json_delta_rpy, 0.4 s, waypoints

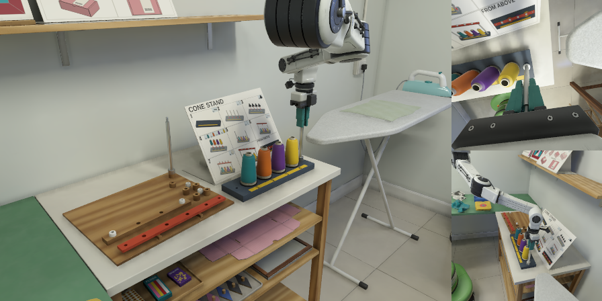R 467 -643 981, 0 0 -100, -42 -91 0, 14. Base. Camera 176 641 1396, 40 -84 -38, -91 -42 -2

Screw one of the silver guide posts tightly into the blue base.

{"arm": {"position": {"x": 0.1, "y": -0.3, "z": -0.2}, "rotation": {"roll": 0.0, "pitch": 0.0, "yaw": 0.1}, "grip": 0.30}, "base": {"forward": 0.1, "left": 0.0, "turn_left": 0.0}}
